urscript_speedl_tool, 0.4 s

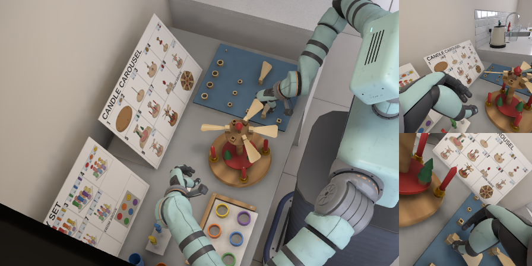R 95 1595 906, -1 100 -6, -92 1 38, 15, tips 13 20 105, 13 59 105, 5 37 63. L -122 1385 582, 50 79 36, 59 -1 -81, 16, tips 13 -25 105, 18 -54 105, 3 -53 105. Base. Camera 2453, -7 89 46, 100 8 0

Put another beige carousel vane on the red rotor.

speedl(in_tool([0.003, -0.002, 0.053, -0.02, 0.00, 0.00]), a=5) # right
rq_move(219) # right
set_thumb([0.000, 0.010, 0.000]) # right
set_index([0.000, -0.005, 0.000]) # right
set_middle([0.000, 0.000, 0.000]) # right
speedl(in_tool([0.000, 0.000, 0.000, 0.00, 0.00, 0.00]), a=5) # left
rq_move(203) # left
set_thumb([0.000, 0.000, 0.000]) # left
set_index([0.000, 0.000, 0.000]) # left
set_middle([0.000, 0.000, 0.000]) # left
set_base([0.000, 0.000, 0.000])
